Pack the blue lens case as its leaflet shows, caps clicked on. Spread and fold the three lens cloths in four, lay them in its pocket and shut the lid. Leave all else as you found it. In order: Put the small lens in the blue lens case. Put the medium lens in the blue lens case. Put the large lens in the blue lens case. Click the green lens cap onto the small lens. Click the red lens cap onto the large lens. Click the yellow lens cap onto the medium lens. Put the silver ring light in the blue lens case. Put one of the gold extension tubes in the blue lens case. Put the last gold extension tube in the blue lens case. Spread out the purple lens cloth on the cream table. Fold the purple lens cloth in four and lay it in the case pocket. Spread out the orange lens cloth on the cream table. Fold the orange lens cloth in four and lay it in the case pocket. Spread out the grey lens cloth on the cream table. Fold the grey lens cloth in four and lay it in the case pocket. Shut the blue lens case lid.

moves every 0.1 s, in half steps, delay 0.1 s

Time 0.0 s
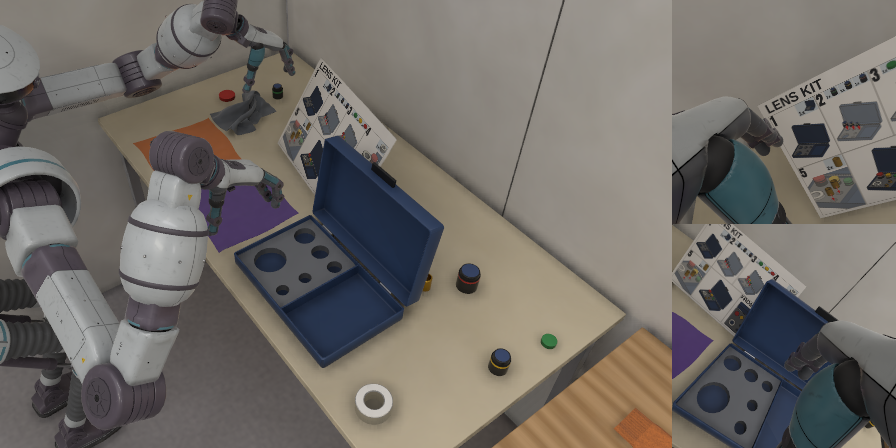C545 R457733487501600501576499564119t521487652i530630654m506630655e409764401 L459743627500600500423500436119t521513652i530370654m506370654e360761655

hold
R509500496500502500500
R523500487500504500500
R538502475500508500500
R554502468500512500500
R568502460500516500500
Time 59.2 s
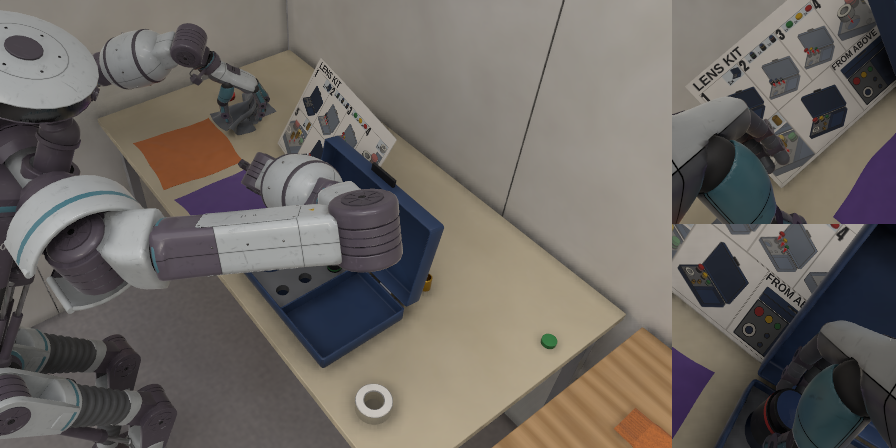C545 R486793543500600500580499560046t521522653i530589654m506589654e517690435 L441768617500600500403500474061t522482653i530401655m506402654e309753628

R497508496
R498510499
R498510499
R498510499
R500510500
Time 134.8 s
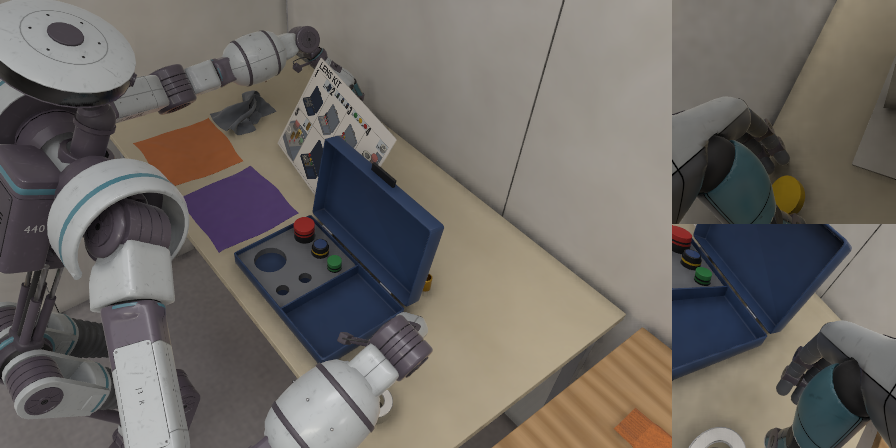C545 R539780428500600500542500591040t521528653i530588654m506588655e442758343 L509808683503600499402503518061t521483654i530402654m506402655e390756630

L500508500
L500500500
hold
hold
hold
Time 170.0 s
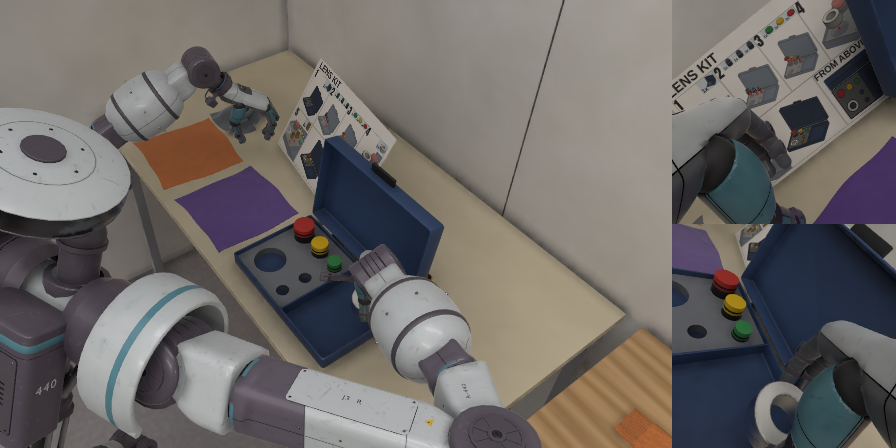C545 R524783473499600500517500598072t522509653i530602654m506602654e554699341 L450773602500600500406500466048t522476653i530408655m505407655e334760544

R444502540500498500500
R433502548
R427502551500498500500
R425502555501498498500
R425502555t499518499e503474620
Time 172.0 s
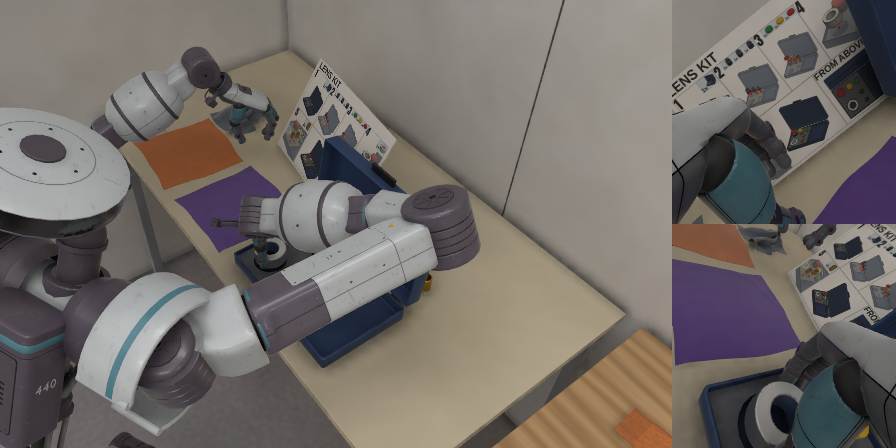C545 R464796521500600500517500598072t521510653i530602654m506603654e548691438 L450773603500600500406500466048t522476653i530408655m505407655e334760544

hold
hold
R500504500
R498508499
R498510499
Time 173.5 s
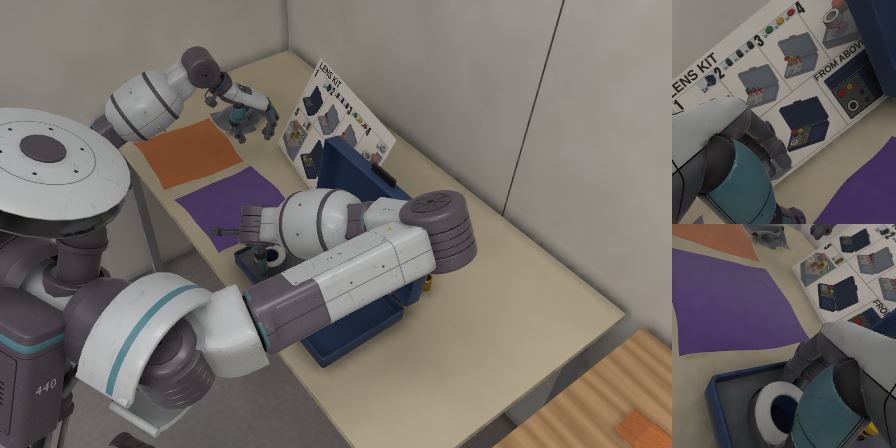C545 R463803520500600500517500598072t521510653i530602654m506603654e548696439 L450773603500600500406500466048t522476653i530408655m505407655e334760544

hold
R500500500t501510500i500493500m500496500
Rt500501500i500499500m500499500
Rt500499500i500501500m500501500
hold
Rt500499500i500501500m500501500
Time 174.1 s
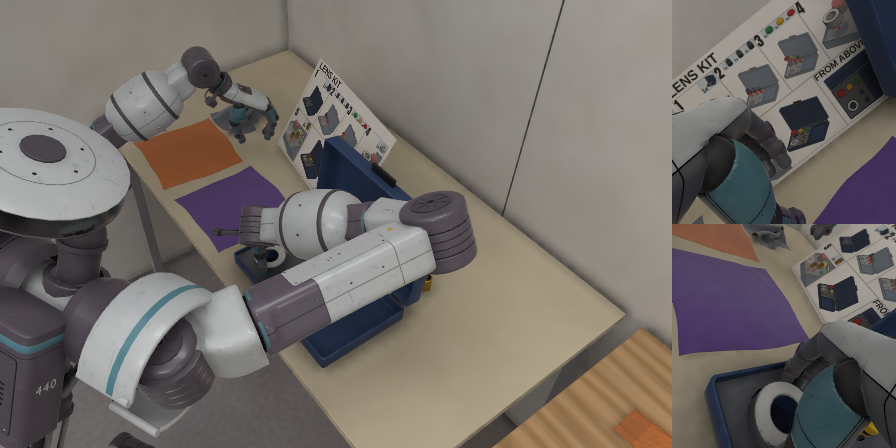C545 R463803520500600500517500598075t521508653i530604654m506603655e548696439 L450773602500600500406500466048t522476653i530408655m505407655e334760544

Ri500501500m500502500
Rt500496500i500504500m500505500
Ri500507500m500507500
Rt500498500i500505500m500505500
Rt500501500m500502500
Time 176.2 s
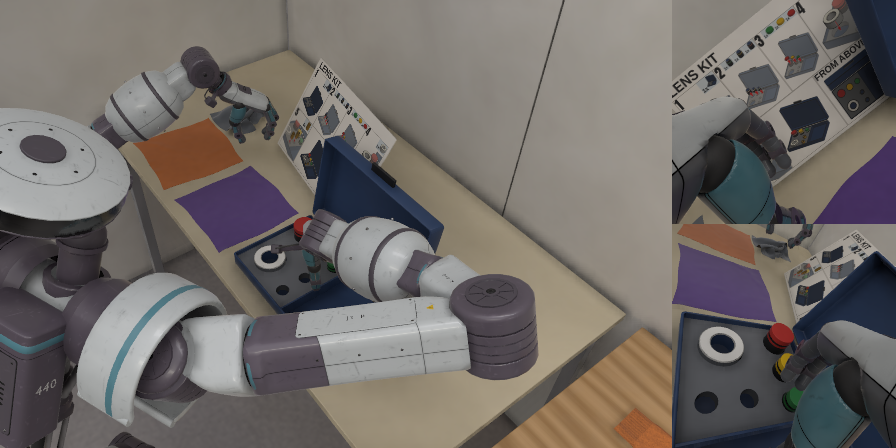C545 R496783493500600501496499600085t521505653i530610654m506610654e560684383 L450773603500600500406500466048t522476653i530408655m505407655e333760544

R577492438497486501500
R576496437497486501500
R576498437498486499500
R574500436498486499500
R574502436497486501500
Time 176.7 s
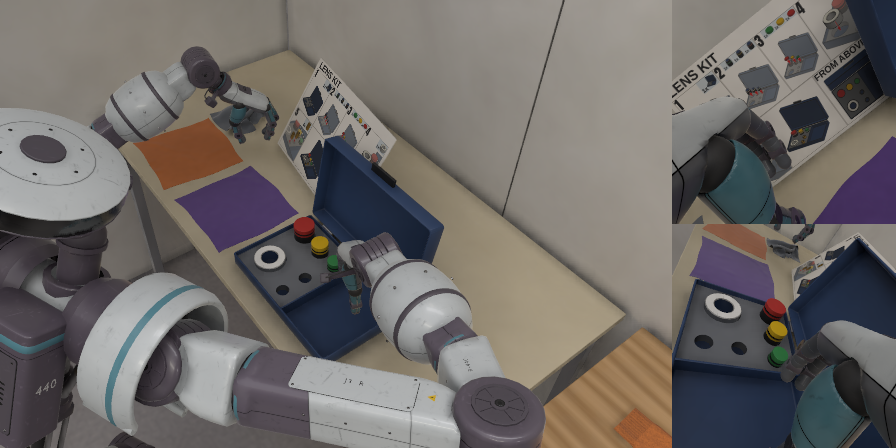C545 R515781478500600501484499599085t521505653i530610654m506610654e556695348 L450773603500600500406500466048t522476653i530408655m505407655e333760544

R574502436497486501500
R576500437497486501500e460596423
R577500438497486501500e460580432
R579500438497486501500
R578502445497484501500
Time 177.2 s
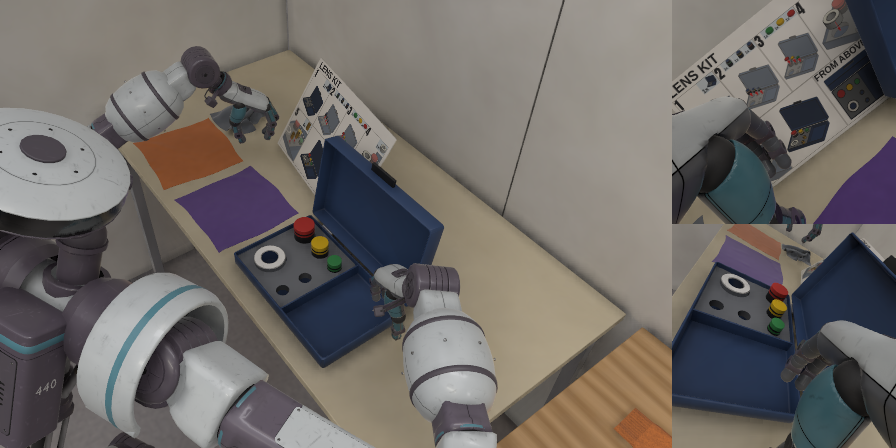C545 R537781459499600501470499595085t521505653i530610654m506610654e545722323 L450773602500600500406500466048t522476653i530408655m505407655e333760544

R582500463494484503500
R587500483492482507500
R589500508491480509500
R590500524489480512500
R586498531489482512500
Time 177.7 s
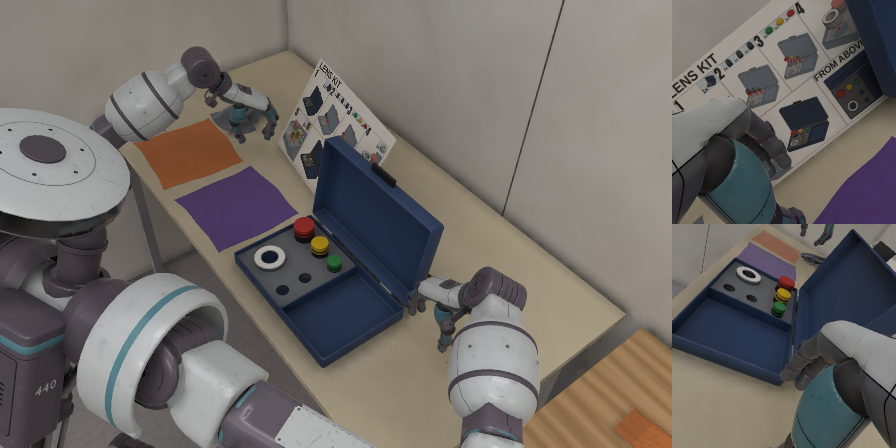C545 R559782453494600497454500589085t521505653i530610654m506610654e546721324 L450773602500600500406500466048t522476653i530408655m505407655e334760544

R582498533492482511500e548380617
R580500537492482511500
R577502547492482511500
R568502560492484510500
R547506572494488506500
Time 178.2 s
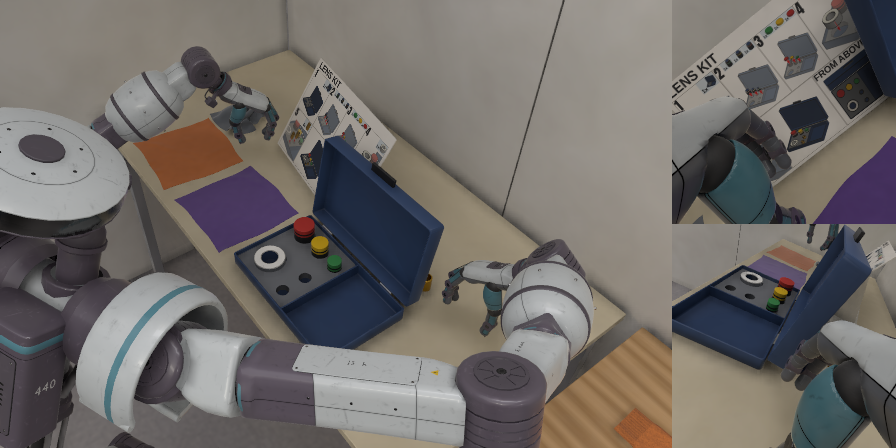C545 R580781463483598487439500579085t521505653i530610654m506610654e558692356 L450773602500600500406500466048t522476653i530408655m505407655e334760544

R527510583496494503500e512506611
R511510593e509528592
R502510588e506528581
R501508578
R499508561
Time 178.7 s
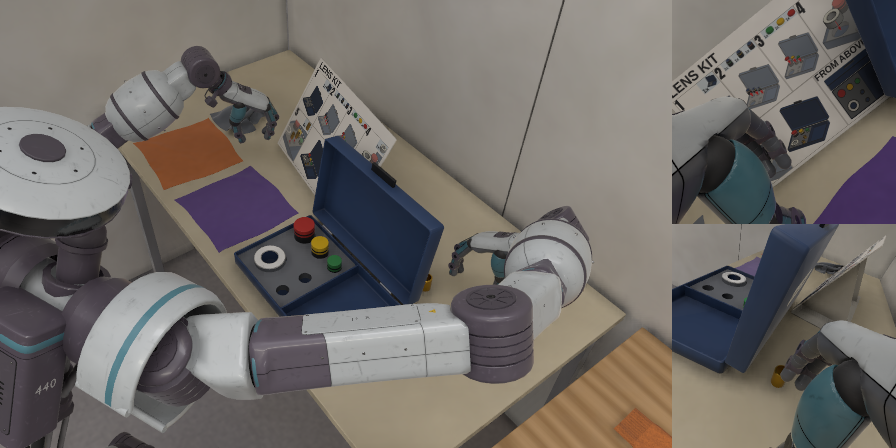C545 R585784486481597484436500577085t521505653i530610654m506610654e561694387 L450773603500600500406500466048t522476653i530408655m505407655e333760544

R500504546
R501502528
R500502512
hold
hold
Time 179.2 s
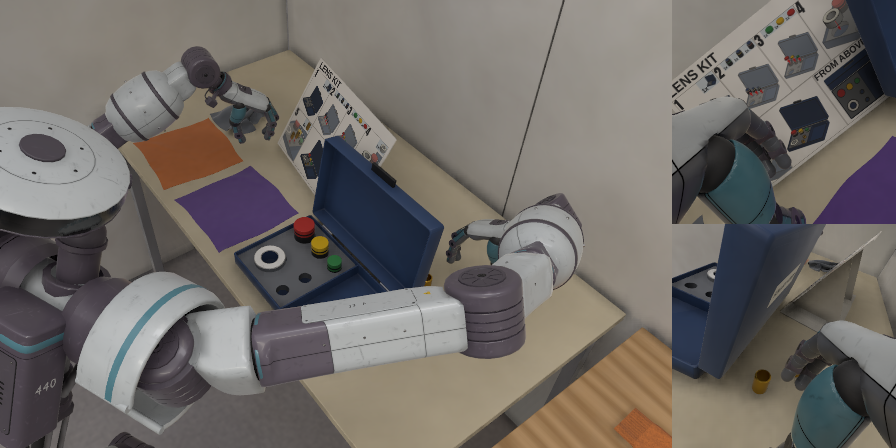C545 R585785495481597484436500577085t521505653i530610654m506610654e561695398 L450773603500600500406500466048t522476653i530408655m505407655e333760544

hold
R491502504t500503500i500496500m500497500
R480506507t500507500i500493500m500493500
R470510513t500510500i500490500m500490500
R464512517t500511500i500489500m500489500
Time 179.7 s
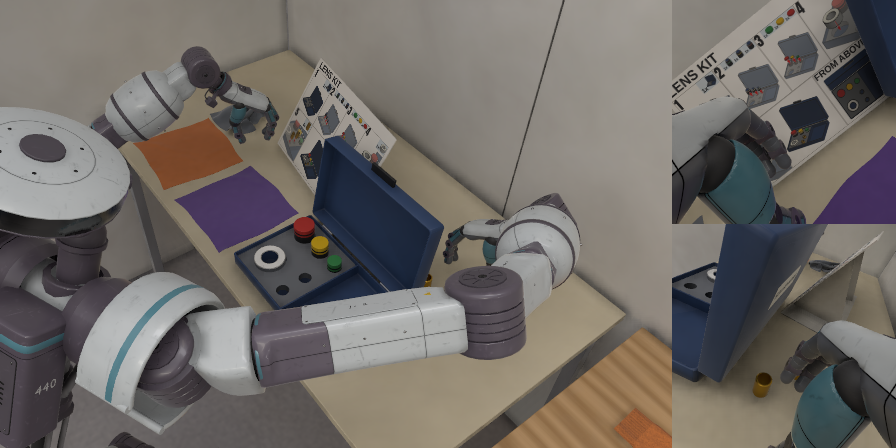C545 R583786496482597484436500577075t522510653i530605654m506606654e561695397 L450773603500600500406500466048t522476653i530408655m505407655e333760543

R454514521t500504500i500495500m500495500
R451516523t500503500i500496500m500496500
R449520522t500503500
R451522519t500501500m500499500
R459522516t500509499i500493499m500496499
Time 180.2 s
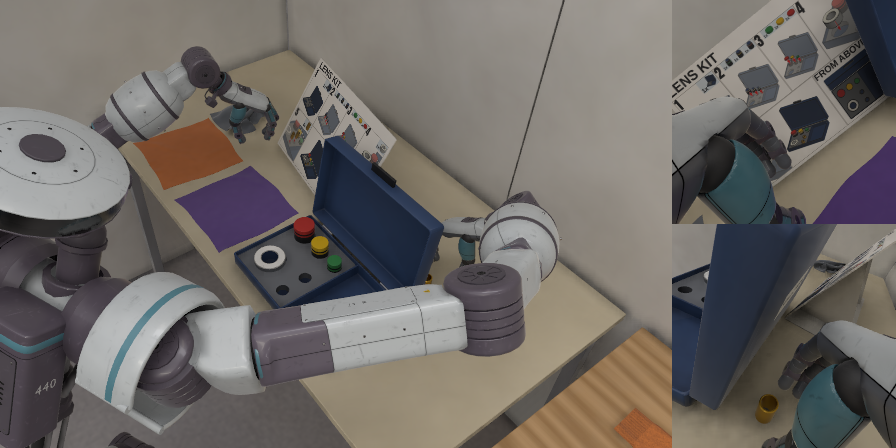C545 R570791502482597484436500577058t522518653i530596654m506597655e561695398 L450773603500600500406500466048t522476653i530408655m505407655e334760544

R468522512t500501500i500499500m499500500
R477520508i500501500
R485514503
R493508501
R497502501
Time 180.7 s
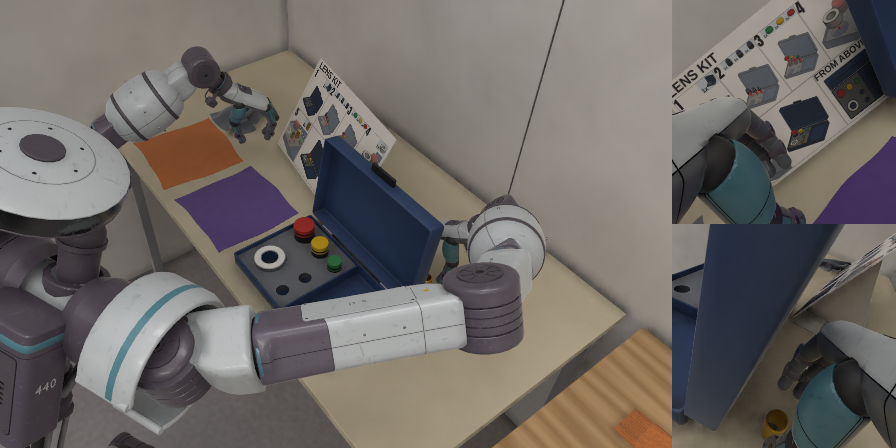C545 R563796504482597484436500577056t521520653i530595654m505596654e561696400 L450773603500600500406500466048t522476653i530408655m505407655e334760544

hold
R500500500
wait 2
Rt500502500i500499500m501498500
R500504500t500505500i500496500m501495500
R500510500t500509499i500495500m500497499
R498512499t500501500i500500501m500499500
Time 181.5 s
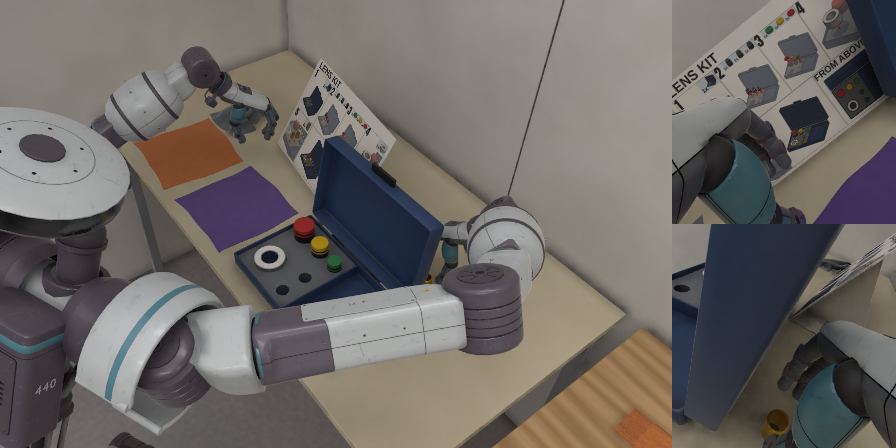C545 R563796504481597485436500577050t522523653i530593654m506593654e561696400 L450773602500600500406500466048t522476653i530408655m505407655e333760543

R498512499t500501500i500499500m500499500
R500512500t500509499i500493499m500496500
R500510500t500500501i500498500m500499500
R498510499t500498500
R498512499m500501500
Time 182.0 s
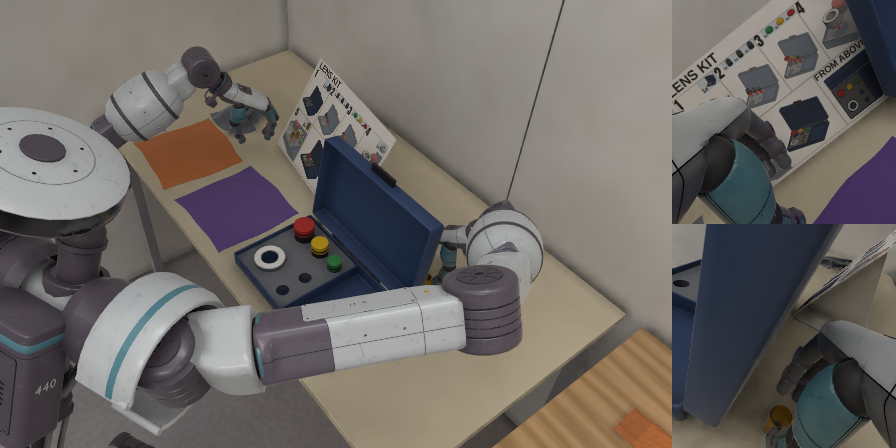C545 R563799504481597485436500577039t522530653i530588654m506590654e561698401 L450773602500600500406500466048t522476653i530408655m505407655e333760543

R499512497
R501512498
R500512500
R498512499
R498512499e499496506
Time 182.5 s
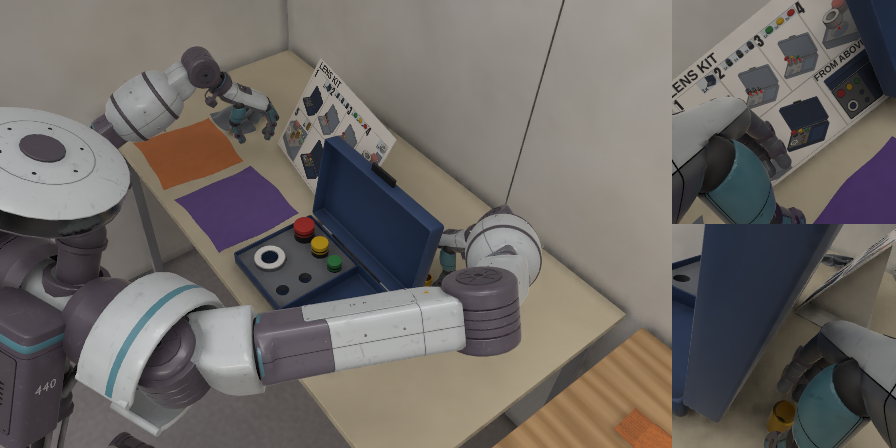C545 R563803504481597485436500577046t521525653i530591655m506592654e561699401 L450773602500600500406500466048t522476653i530408655m505407655e333760543

R500512500e499500506
R499506502
hold
hold
hold
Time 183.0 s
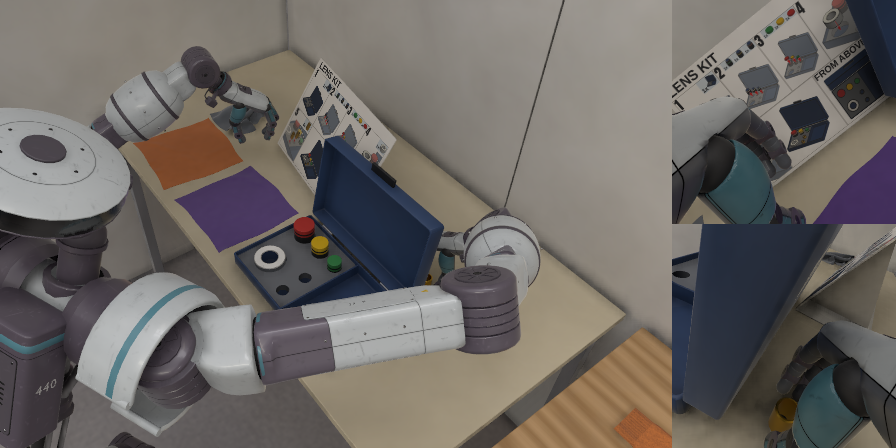C545 R562805504481597485436500577046t521525653i530591655m506592654e561700402 L450773602500600500406500466048t522476653i530408655m505407655e334760544

R500500500i500499499
Rt500504500i500495499m500497500
Rt500505500i500495500m500496500
Rm500496500
Rt500503500i500497500m500496500
Rt500503500i500495500m500496500
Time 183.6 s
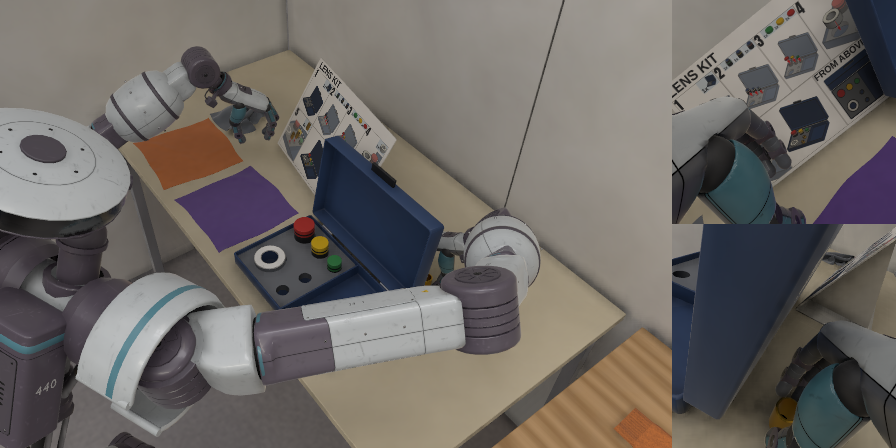C545 R562805504482597485436500577037t522529653i530586654m506588654e561700402 L450773602500600500406500466048t522476653i530408655m505407655e334760544

Rt500503500m500496500
Rt500503500i500496500m500496500
Rt500503500i500495500m500496500
Rt500504500m500496500
Ri500495500m500496500
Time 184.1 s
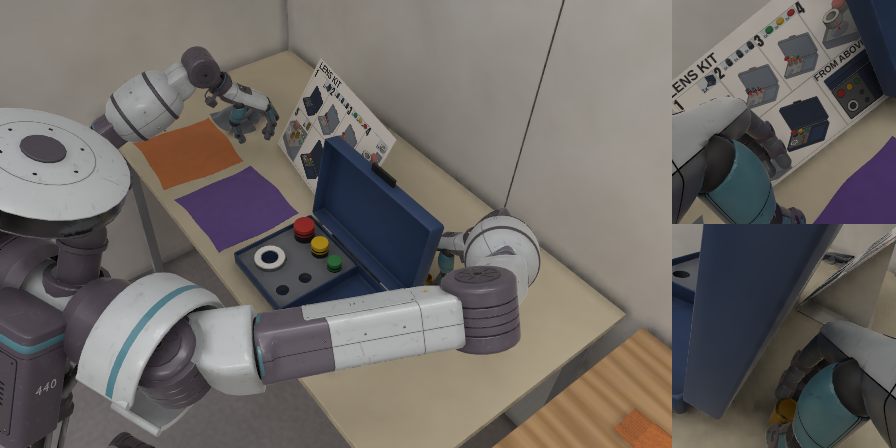C545 R562805504482597485436500577026t522533653i530579655m506581654e561700402 L450773602500600500406500466048t522476653i530408655m505407655e334760544

Rt500504500i500499500m500496500
Rt500501500i500499500m499500500
Rt500506498i500496498m500499499
Rt500510498i500493498m500498499
Rt500509498i500494498
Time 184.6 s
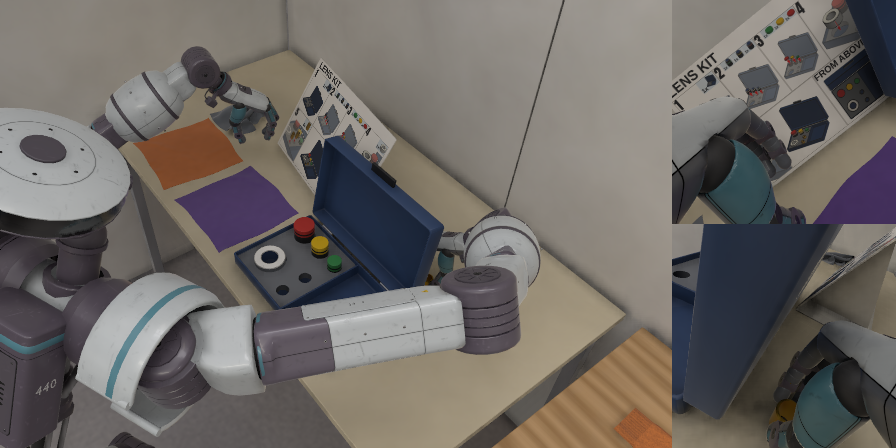C545 R562805504482597485436500577022t522536653i530576654m506579654e561700402 L450773602500600500406500466048t522476653i530408655m505407655e334760544

Rt501509498m500496499
Rt501509498i499494499
Rt501510498
hold
Ri500493498m501496499
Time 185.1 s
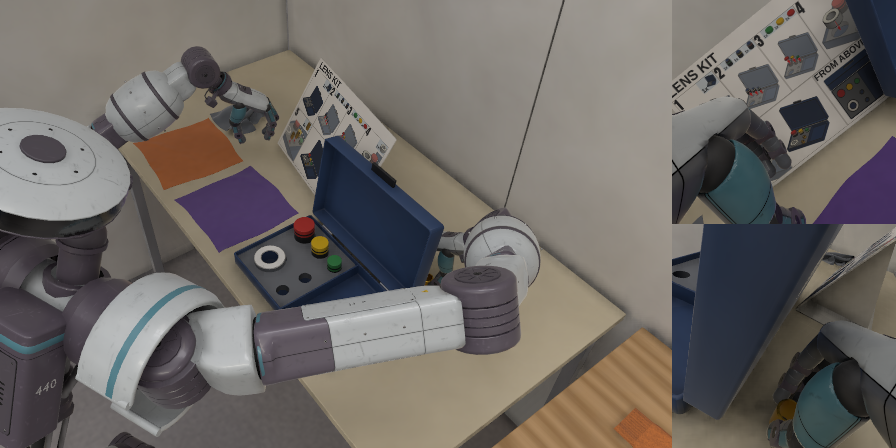C545 R562805504482597485436500577020t522537653i530576655m505579654e561700402 L450773602500600500406500466048t522476653i530408655m505407655e334760544

hold
R502490501
R505474503
R514460499
R528452490
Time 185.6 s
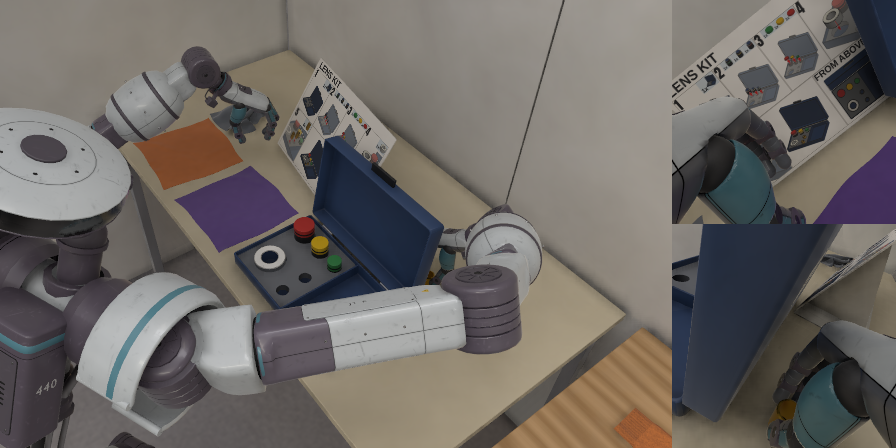C545 R563802504482597485436500577020t522537653i530575655m506579655e561698401 L450773603500600500406500466048t522476653i530408655m505407655e334760544

R546452479
R564460467
R572470455
R575474450
R564476441
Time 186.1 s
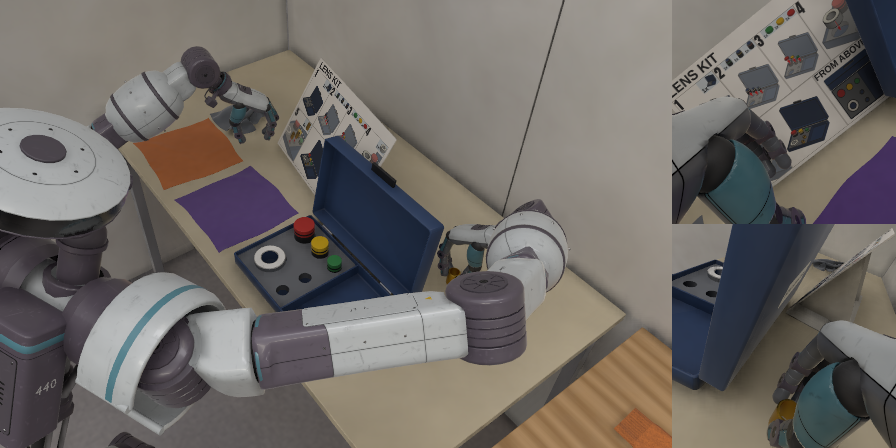C545 R578791496481597485436500577020t522537653i530575655m506579655e561696396 L450773603500600500406500466048t522476653i530408655m505407655e334760544

R546480429
R525486418
R507488408e499492415
R492490407e497494409
R477492412499502502500
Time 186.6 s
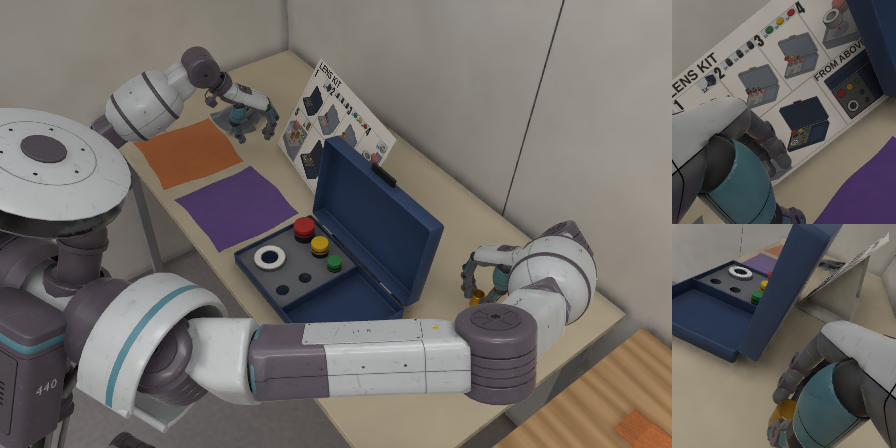C545 R587786474482597485436500577020t522537653i530575655m506579655e562695380 L450773602500600500406500466048t522476653i530408655m505407655e334760544

R459494425499508502500
R440498440499512502500
R422498451499514502500
R411498458500516500500
R407500463500518500500
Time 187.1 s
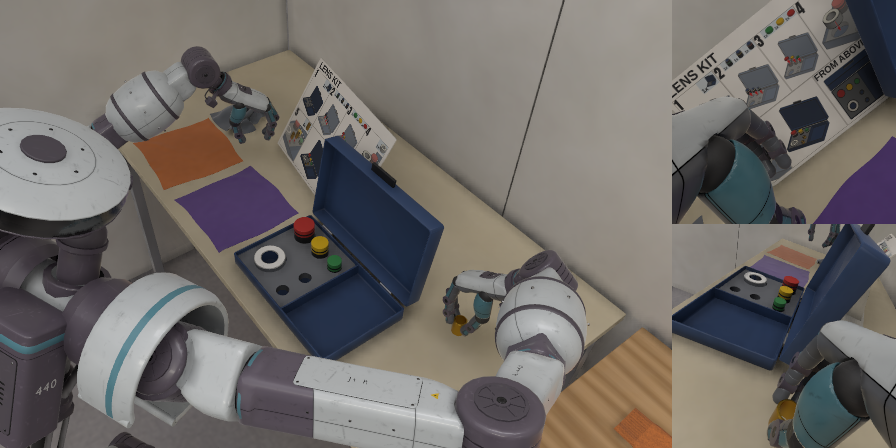C545 R572785457480597486444500583020t522537653i530575655m506579655e558700351 L450773602500600500406500466048t522476653i530408655m505407655e334760544

R407500463499518502500
R410500473499518502500
R412500490501518503500
R414500515502516501500
R418502537500514500500
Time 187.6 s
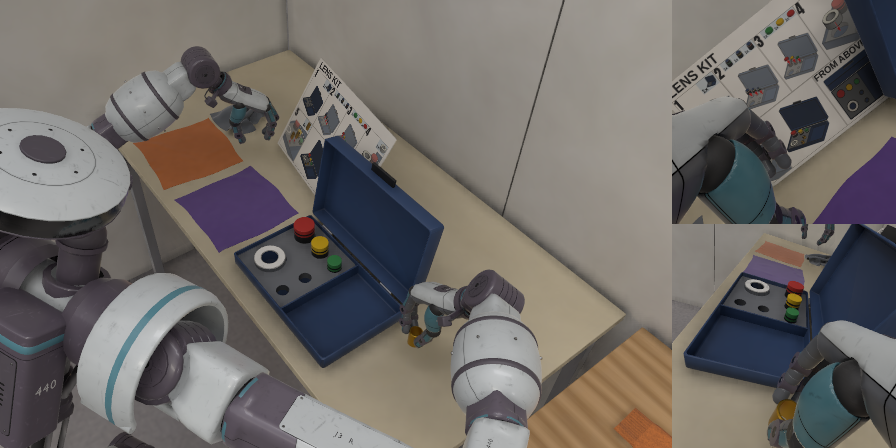C545 R549785451479597489457501590020t522537653i530575655m506579655e549715328 L450773602500600500406500466048t522476653i530408655m505407655e334760544

R421504553499514502500t501511497i499494498m500495498
R423506558501514503500
R423506561502514501500
R423504561503514499500e526456560
R423504561502514501500e525458566
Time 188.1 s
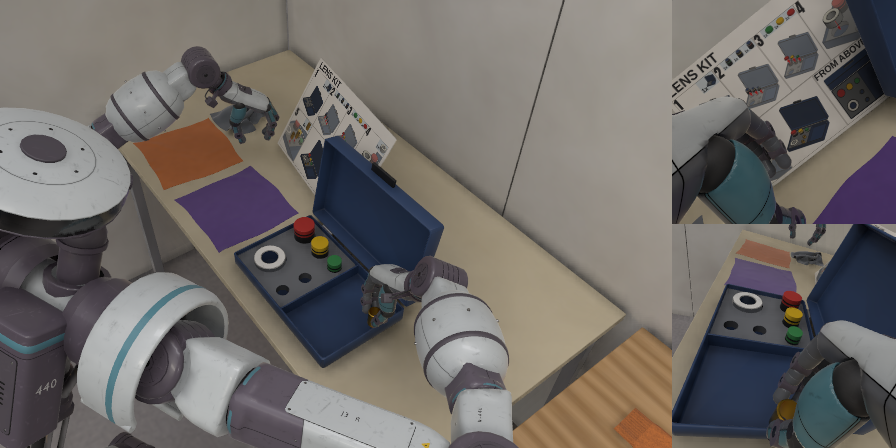C545 R525786466477597492471501596020t522537653i530575655m506579654e552708335 L450773602500600500406500466048t522476653i530408655m505407655e334760544

R423506562502514501500e525456575
R424506563501512498500
R428504565501510498500
R430506569503508499500
R433508573502506501500
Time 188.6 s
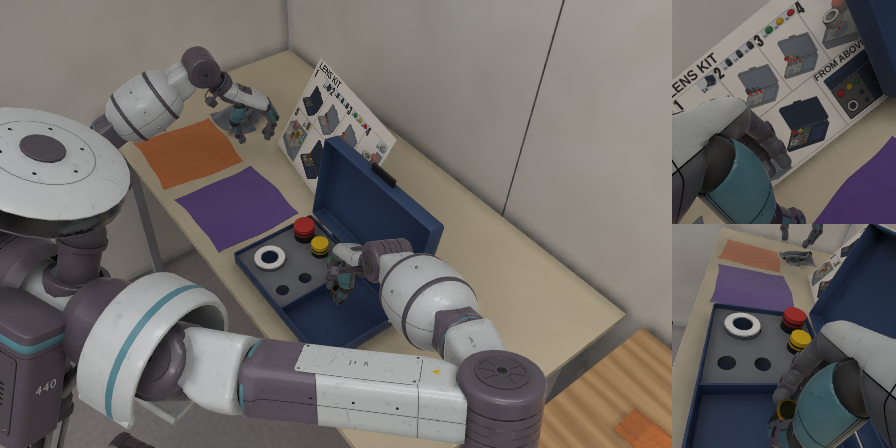C545 R507787481476597494481501598020t522537653i530575655m506579654e559694358 L450773602500600500406500466048t522476653i530408655m505407655e334760544

R437510573e505464619
R441512575e500480621
R449514568501500498500e499494602
R459514555e497502580
R474524536e498514558
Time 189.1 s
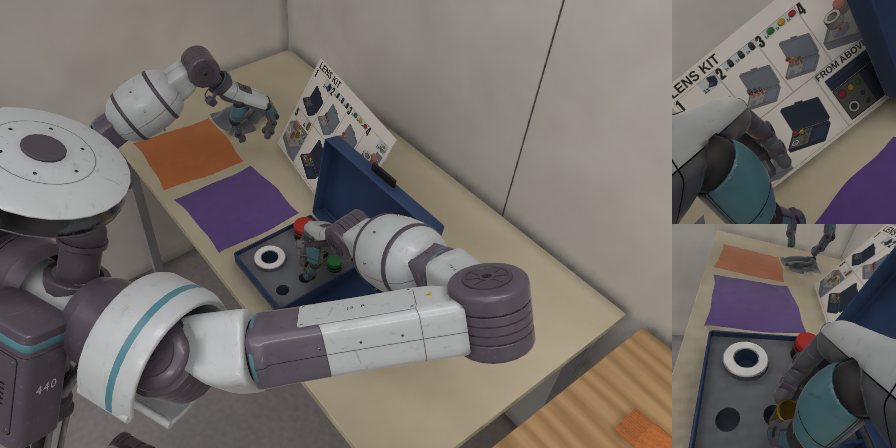C545 R488790502476597495482501598020t522537653i530575655m506579654e560685390 L450773603500600500406500466048t522476653i530408655m505407655e334760544

R488526521e502516530
R496522507e502518513
R500516500e503514504
Re500500500
hold
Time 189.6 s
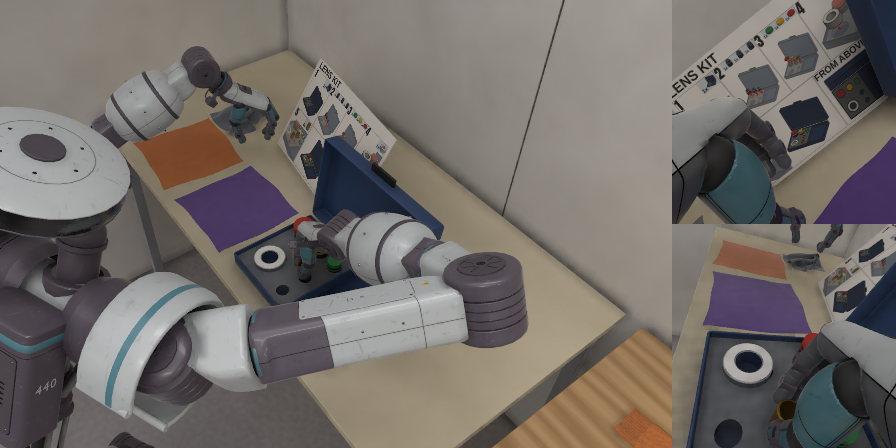C545 R486795506476597495483501598020t522537653i530575655m506579654e560688398 L450772603500600500406500466048t522476653i530408655m505407655e334760544

hold
Rt500510498
hold
R502502501
R504506502
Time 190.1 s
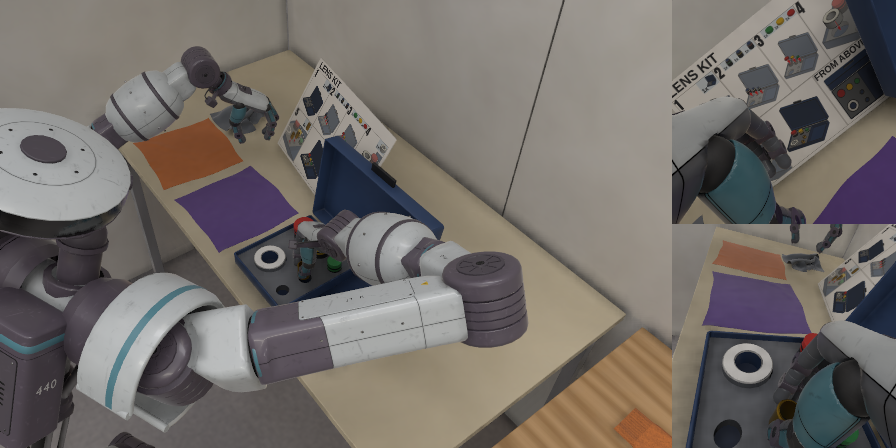C545 R486795506476597495483500598020t522536653i530575654m506579654e560688398 L450773602500600500406500466048t522476653i530408655m505407655e334760544

R505508503
R504510505
hold
hold
hold
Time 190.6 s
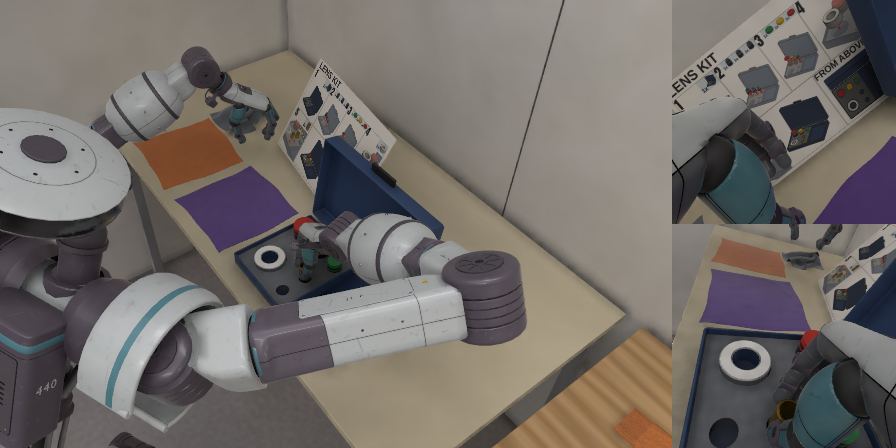C545 R486797506476597495483501598020t522536653i530575654m506579654e560689399 L450773603500600500406500466048t522476653i530408655m505407655e334760544

R501500498
R501502498
R499506497
R498508499
R500508500
R500506500
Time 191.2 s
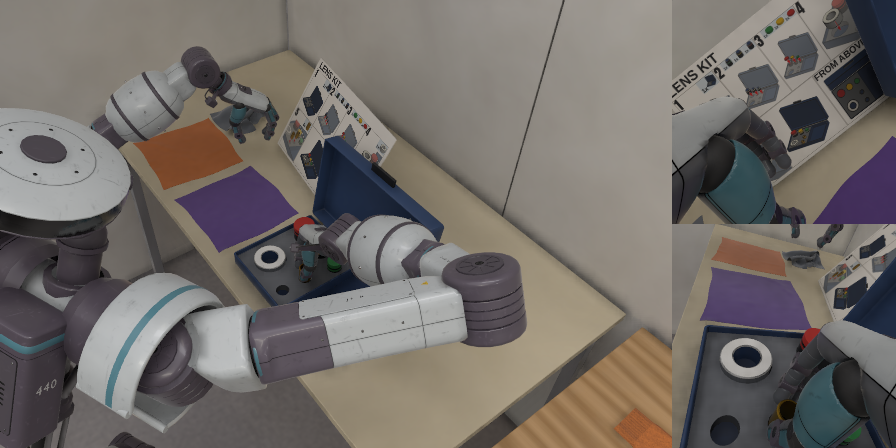C545 R486798506476597495483500598020t522536653i530575654m506579654e560690399 L450773602500600500406500466048t522476653i530408655m505407655e334760544

R500506500
R500508500
R500508500
R500508500
R500506500
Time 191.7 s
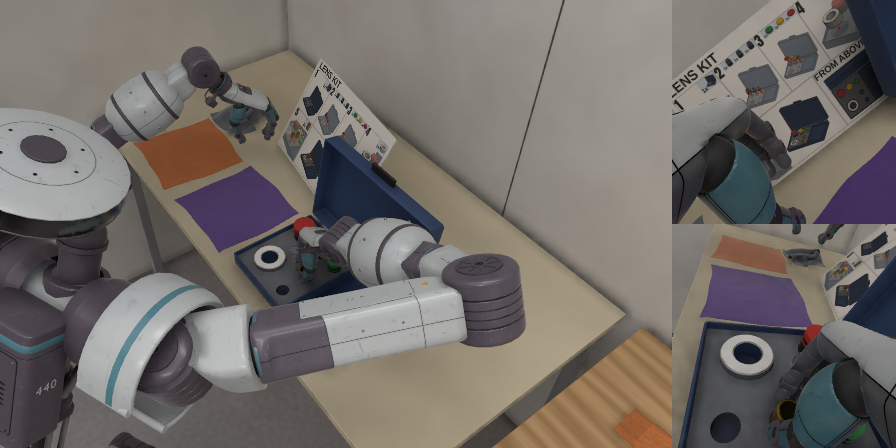C545 R486801506476597495483501598020t522536653i530575654m506579654e560691400 L450773602500600500406500466048t522476653i530408655m505407655e334760544

R500506500
R500506500
hold
hold
R500500500
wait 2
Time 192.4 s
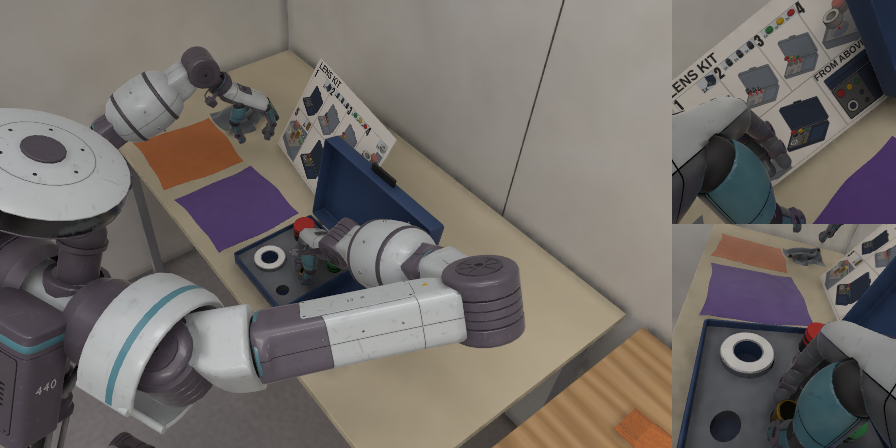C545 R486802506476597495483500598020t522536653i530575654m506579654e560692400 L450773602500600500406500466048t522476653i530408655m505407655e334760544

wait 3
Rt500506498i500497499m500497499
Rt500501500i500499500m500499500
Rt500499500i500501500m500501500
hold
Rt500500499i500501500m500502500
Rt500499500i500502500m500502500
Rt500496500i500505500m500505500
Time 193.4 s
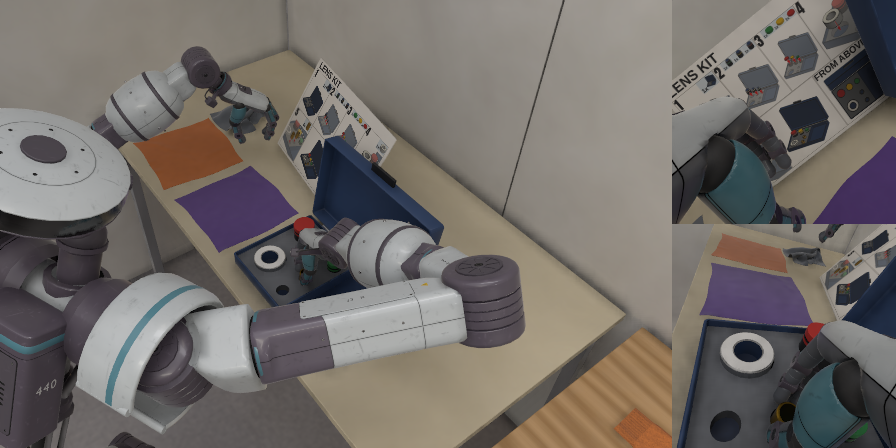C545 R486802506476597495483500598023t521534653i530576655m506580654e560692400 L450773602500600500406500466048t522476653i530408655m505407655e334760544

Rt500493500i500509500m500509500
Rt500496500m500509500
Rt500499500m500507501
hold
Rm501502501
hold
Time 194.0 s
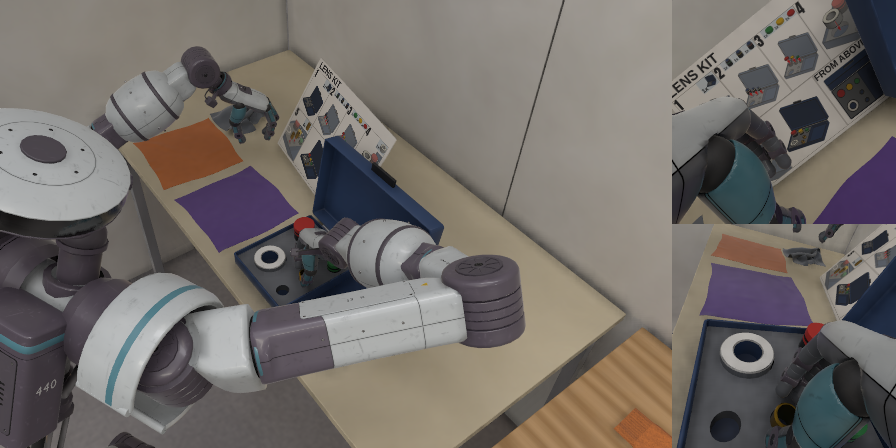C545 R486802506476597495483500598038t521529653i530586655m506589654e560692400 L450773602500600500406500466048t522476653i530408655m505407655e334760544

Rm500501500
Rm500500501
hold
Rm500499500
R500492500
R501474498m500499500
R502458496m500498500
R502452492m500497500
R504454489500500500500
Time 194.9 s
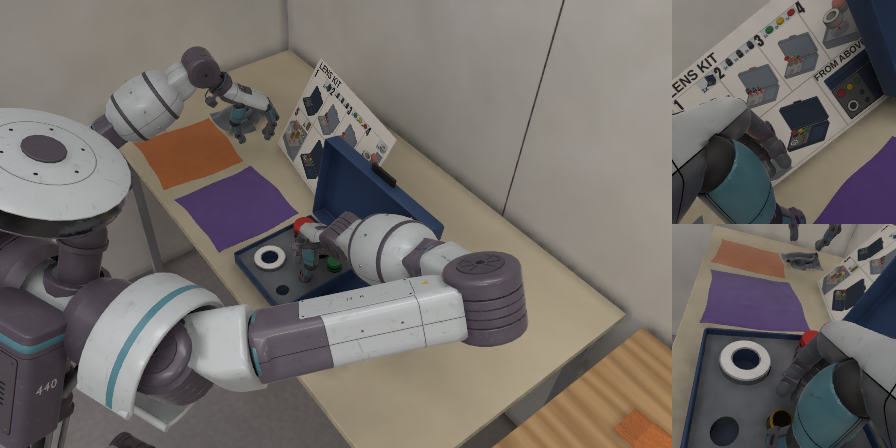C545 R487795506476597496483500598037t521530653i530586655m506588655e560688398 L450773603500600500406500466048t522476653i530408655m505407655e334760544

R507456483
R507466483
R503482490
hold
hold
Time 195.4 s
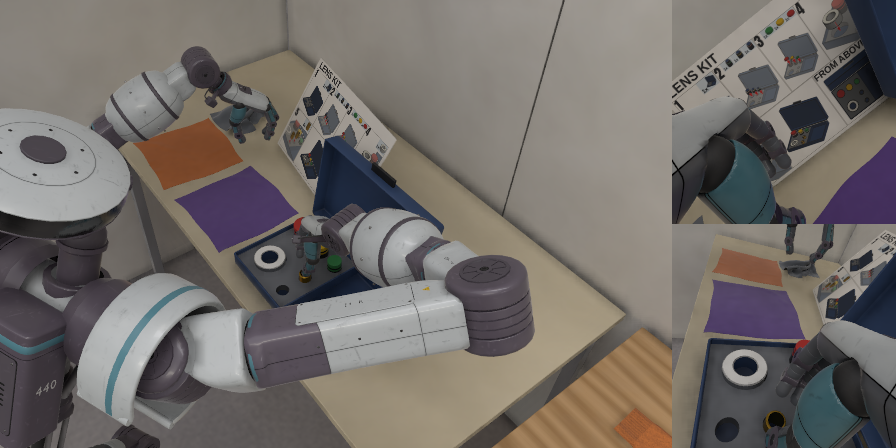C545 R488787502476597496483500599036t521530653i530586655m506586655e559682391 L450773602500600500406500466048t522476653i530408655m505407655e334760544

R501500503
hold
B500499500
B499494500
B499486500
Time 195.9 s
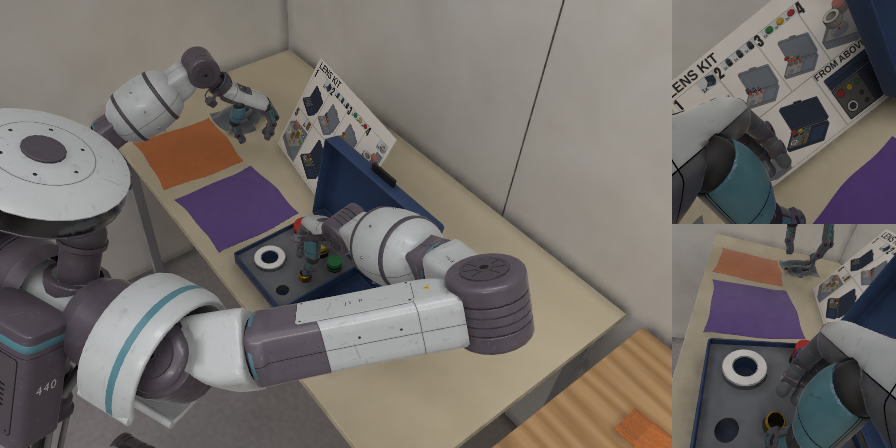C545 R488787502476597496483500599036t521530653i530586655m506586655e559682392 L450773602500600500406500466048t522476653i530408655m505407655e334760544

B498479500
B498473500
B497469500
B497467500
B497468500
